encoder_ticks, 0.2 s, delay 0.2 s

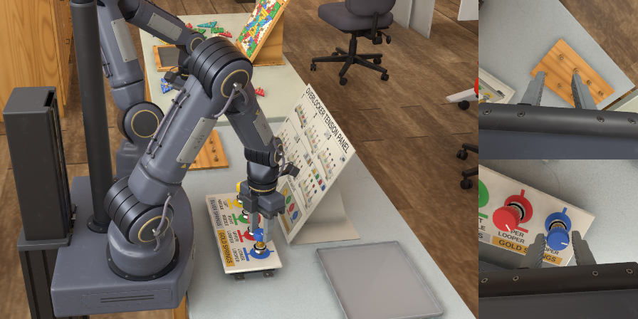R joints -29 33 -1 123 -29 37 -157, 335 -60 952, 0 0 -100, 52 -85 0, 39. L joints 12 -15 -30 127 -27 56 13, 201 420 1041, 0 0 -100, -66 76 0, 39. Torso joints 578. Base. Camera 118 -1280 1839, 12 87 -49, 99 -12 1
1716,2429,2037,3449,1713,2466,260,39,2183,1877,1706,3490,1736,2680,2191,39,578,0,0,2048

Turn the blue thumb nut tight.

1716,2429,2037,3449,1714,2465,261,21,2183,1877,1706,3490,1736,2680,2191,39,578,0,0,2048
